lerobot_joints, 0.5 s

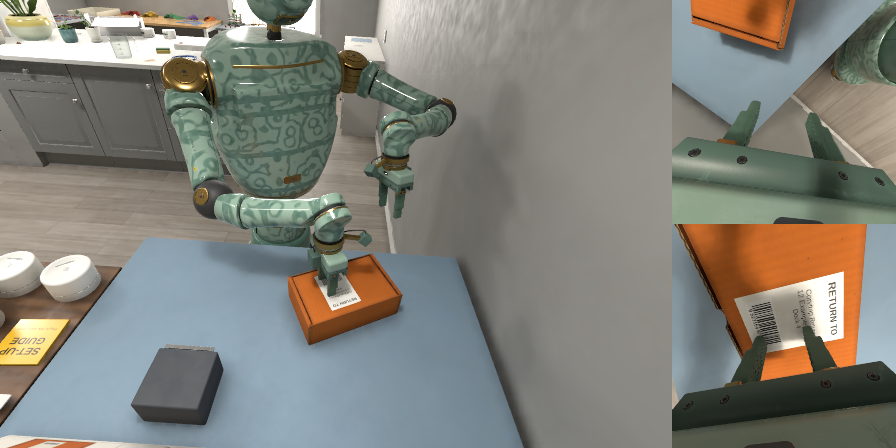R joints 56 8 -51 74 86 -128 6, 527 -71 88, 3 -1 -100, 100 -8 3, 47. L joints 77 41 -75 115 111 -118 17, 444 163 191, 12 0 -99, -99 5 -12, 60. Torso joints 359. Base. Camera 975 -329 690, -67 41 -63, 48 87 5
{"right_j1.pos": 56.1, "right_j2.pos": 7.7, "right_j3.pos": -51.0, "right_j4.pos": 73.8, "right_j5.pos": 85.9, "right_j6.pos": -127.8, "right_j7.pos": 5.9, "right_grip.pos": 43, "left_j1.pos": 76.7, "left_j2.pos": 40.9, "left_j3.pos": -74.6, "left_j4.pos": 114.9, "left_j5.pos": 111.3, "left_j6.pos": -118.1, "left_j7.pos": 17.4, "left_grip.pos": 54, "t1.pos": 359.4, "forward.pos": 0.0, "left.pos": 0.0, "turn_left.pos": 0.0}

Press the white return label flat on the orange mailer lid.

{"right_j1.pos": 58.8, "right_j2.pos": 1.5, "right_j3.pos": -52.6, "right_j4.pos": 67.5, "right_j5.pos": 83.8, "right_j6.pos": -126.1, "right_j7.pos": 6.4, "right_grip.pos": 43, "left_j1.pos": 76.8, "left_j2.pos": 40.8, "left_j3.pos": -74.7, "left_j4.pos": 114.9, "left_j5.pos": 111.4, "left_j6.pos": -118.2, "left_j7.pos": 17.5, "left_grip.pos": 54, "t1.pos": 359.5, "forward.pos": -0.1, "left.pos": 0.1, "turn_left.pos": 0.0}
